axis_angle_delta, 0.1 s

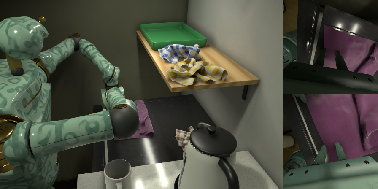R 416 109 17, 6 30 -95, 98 -18 1, 30. L 420 276 13, 1 0 -100, 100 4 1, 30. Base. Camera 348 -768 679, 18 86 -48, 98 -21 -1

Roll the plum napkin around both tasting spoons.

right position: 0.1 0.0 -0.3
left position: 0.0 0.0 -0.2; rotation: -0.26 -0.96 -0.05 0.2; gripper: 3.0
base: 0.0 0.0 0.0
